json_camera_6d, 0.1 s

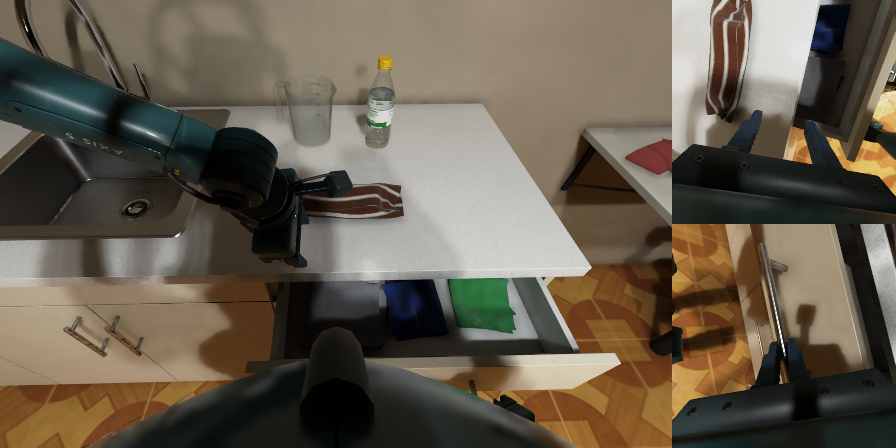R 196 303 532, -45 -7 89, -1 -100 -8, 12. L -56 25 493, 17 37 91, -1 93 -38, 60. Base. Head 0 48. Camera 1403, 0 -67 -74
{"right": {"position": [0.196, 0.303, 0.532], "rotation": [-0.891, 0.048, -0.451, -0.013, -0.997, -0.081], "gripper": 0.012}, "left": {"position": [-0.056, 0.025, 0.493], "rotation": [0.985, -0.054, -0.161, -0.010, 0.927, -0.376], "gripper": 0.060}, "base": [0.000, 0.000, 0.000], "head": [0.002, 0.838]}

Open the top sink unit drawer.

{"right": {"position": [0.194, 0.316, 0.521], "rotation": [-0.886, 0.018, -0.464, 0.000, -0.999, -0.039], "gripper": 0.008}, "left": {"position": [-0.056, 0.025, 0.493], "rotation": [0.985, -0.055, -0.161, -0.010, 0.927, -0.376], "gripper": 0.060}, "base": [0.000, 0.000, 0.000], "head": [0.002, 0.836]}
